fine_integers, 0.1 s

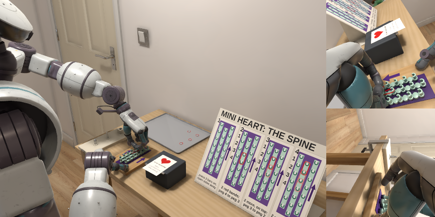R 463 191 29, 76 21 -62, -21 98 7, 43, tips 13 15 151, 21 103 153, 8 55 93. L 572 209 50, -3 -8 -100, -41 91 -6, 0, tips 23 -48 133, 28 -63 135, 9 -54 85. Camera 20 -893 832, 48 76 -44, 83 -55 -5
46294,19055,2924,-1965,22354,1911,4323,1299,1520,15117,2140,10313,15342,826,5455,9324,57159,20871,5003,6517,-30250,1106,0,2306,-4790,13278,2815,-6274,13470,869,-5438,8474

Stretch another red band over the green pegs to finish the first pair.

46385,19079,1344,-2096,22609,1652,2789,2492,1758,15198,2638,9810,15412,873,5452,9319,57220,21160,4156,6519,-30236,1119,13,2405,-5008,13173,2858,-6047,13324,867,-5444,8495
